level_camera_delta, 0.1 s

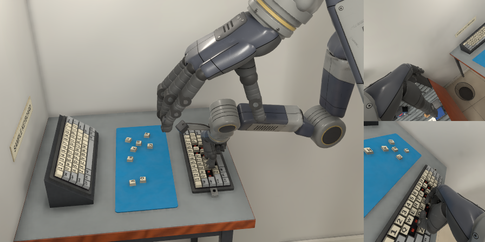R 76 734 971, 1 100 -7, -11 7 99, 10, tips 18 29 107, 18 64 107, 7 44 74, -10 41 66, -22 39 59. L 41 275 469, 0 100 0, 100 0 1, 96, tips 15 12 123, 21 -106 124, 4 -106 125, -13 -107 122, -28 -104 102. Base. Camera 750, 0 52 85, 100 0 0

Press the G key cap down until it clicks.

R496488498503499500501t500500500i499501502m500500500r500500499l500500500 L499500500500500500500 B500500500
